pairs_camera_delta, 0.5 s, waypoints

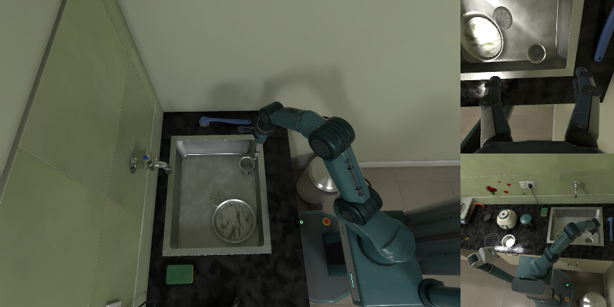R 96 -39 1058, -18 40 90, -2 -91 40, 106, tips 0 -64 122, 10 62 123, -10 62 123. Camera 1256, 1 -40 -92

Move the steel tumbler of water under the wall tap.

position x=-1 y=+48 z=+110 thumb thumb_x=+0 thumb_y=+0 thumb_z=+0 index index_x=+0 index_y=+0 index_z=+0 middle middle_x=+0 middle_y=+0 middle_z=+0
